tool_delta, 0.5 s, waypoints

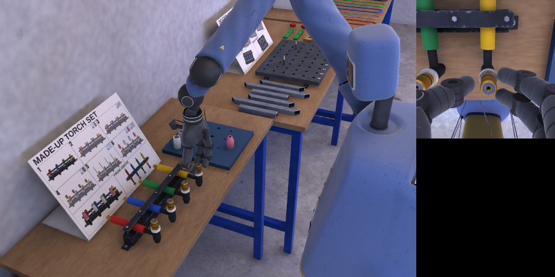R -82 910 1129, 0 100 0, 50 -1 87, 27, tips 0 -25 176, 15 24 178, -15 24 178. Base. Camera 998, -3 58 81, 100 5 0

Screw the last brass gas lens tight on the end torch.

R497502500500500387494t500505500i500495500m500495500 B500501500
